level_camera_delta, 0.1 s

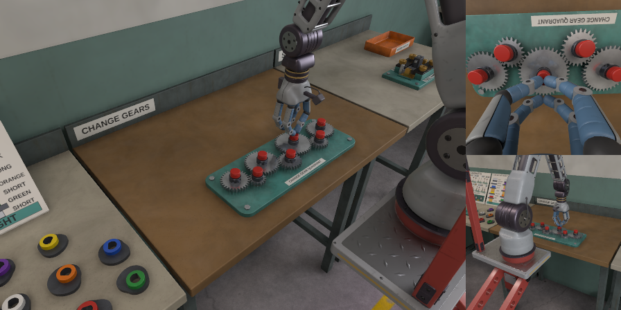R 160 539 801, 0 100 -1, -76 0 -65, 0, tips 19 -7 145, 18 9 145, -18 7 145, -18 -7 145. Base. Camera 608, 0 62 78, 100 0 0

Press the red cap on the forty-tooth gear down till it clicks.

R499500499501500501500t500499501i500498501m500498499r500502499 B500500500
